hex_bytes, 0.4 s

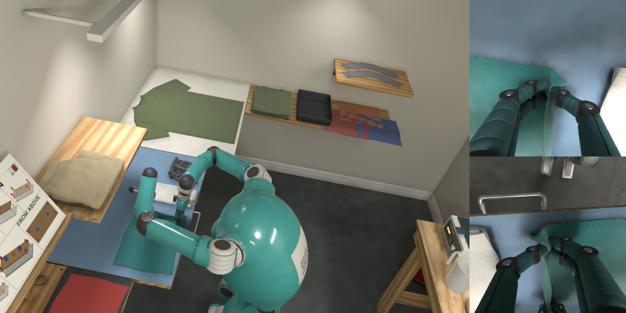R -69 1521 1302, -9 100 -4, -14 -5 -99, 0, tips 0 -9 146, 12 8 146, -12 7 147. L -246 1523 1330, -12 99 -4, 16 6 99, 0, tips 0 10 146, 12 -6 146, -12 -7 146. Base. Camera 2351, 8 64 76, 99 -13 0

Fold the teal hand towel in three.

7E39176B29147677D8FFF80080080080080080080080080082B6E46B66E79177D0FFF800800800800800800800800800800800800
